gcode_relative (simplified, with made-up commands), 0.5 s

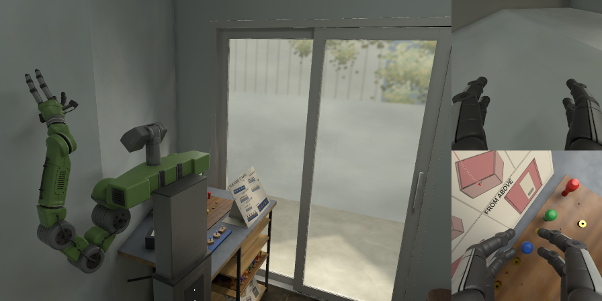R 400 -810 90, 27 -29 -92, -73 -68 0, 36, tips 18 -26 147, 18 26 147, -18 26 146, -18 -26 147. L 262 285 950, 66 -31 68, 26 -76 -60, 126, tips 18 74 147, 18 -74 147, -18 -74 147, -18 74 147. Base. Camera -952 1047 1099, 50 -82 -28, -85 -52 2

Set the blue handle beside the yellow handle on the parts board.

T1 G91 G1 X0.0 Y-0.9 Z-41.1 A-0.2 B0.1 C-0.2 S36.3
T2 G91 G1 X0.7 Y-0.1 Z-0.1
